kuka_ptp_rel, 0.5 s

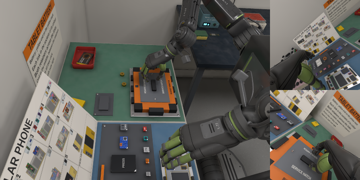R joints 127 43 -124 130 66 -62 89, 433 -139 73, 0 0 -100, 100 7 0, 32, tips 15 23 124, 23 70 125, 6 70 125, -10 40 66, -21 39 59. L joints 114 70 -73 118 88 -96 47, 409 297 248, 0 0 -100, -100 0 0, 96, tips 15 12 123, 21 -106 124, 4 -106 125, -13 -107 122, -28 -104 102. Torso joints 337. Base. Camera 575 534 710, -7 -68 -73, -100 3 7

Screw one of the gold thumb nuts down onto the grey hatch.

R: PTP_REL {A1 -3.60, A2 9.63, A3 -0.38, A4 -16.56, A5 26.36, A6 19.44, A7 -65.81}
R: GRIP(31.7)
L: PTP_REL {A1 -0.04, A2 0.01, A3 -0.02, A4 -0.04, A5 -0.03, A6 0.05, A7 -0.05}
